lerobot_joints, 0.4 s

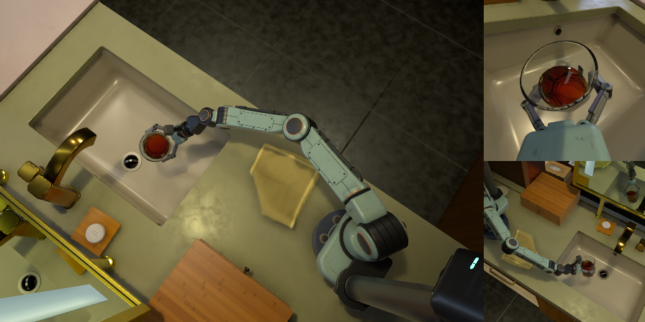R joints 30 100 59 52 -3 26 60, 593 86 889, 52 69 -50, 85 -37 38, 80. Camera 195 200 1918, 15 -21 -96, -81 -59 0
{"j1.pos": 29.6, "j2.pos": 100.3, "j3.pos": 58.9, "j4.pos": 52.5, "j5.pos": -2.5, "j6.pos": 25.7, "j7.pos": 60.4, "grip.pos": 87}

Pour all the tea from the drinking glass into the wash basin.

{"j1.pos": 24.6, "j2.pos": 104.6, "j3.pos": 58.0, "j4.pos": 43.5, "j5.pos": -5.5, "j6.pos": 20.6, "j7.pos": 56.8, "grip.pos": 77}
